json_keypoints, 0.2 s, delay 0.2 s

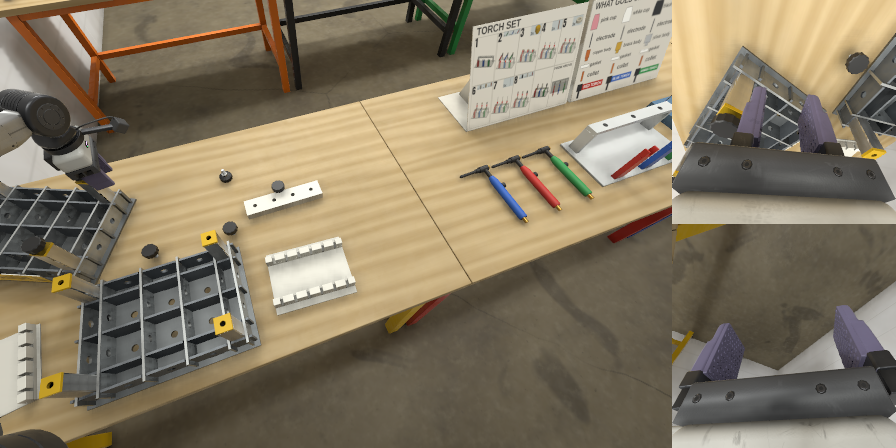R 480 -450 310, 0 0 -100, 0 -100 0, 94. L 404 686 185, 0 0 -100, -64 -77 0, 36. Base. Head 23 60. Camera 221 26 708, 46 19 -87, 39 -92 0
{"right": {"points": [480.3, -449.8, 430.0, 480.2, -392.9, 309.9, 480.4, -506.9, 310.0]}, "left": {"points": [404.0, 685.4, 304.7, 385.8, 664.4, 184.6, 421.6, 707.3, 184.7]}, "base": [0.0, 0.0, 0.000], "head": [0.401, 1.051]}

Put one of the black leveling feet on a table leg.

{"right": {"points": [480.2, -449.7, 430.2, 480.1, -392.8, 310.1, 480.3, -506.8, 310.2]}, "left": {"points": [416.9, 606.9, 266.0, 394.1, 590.9, 146.0, 440.0, 622.9, 146.1]}, "base": [0.2, -0.1, 0.000]}
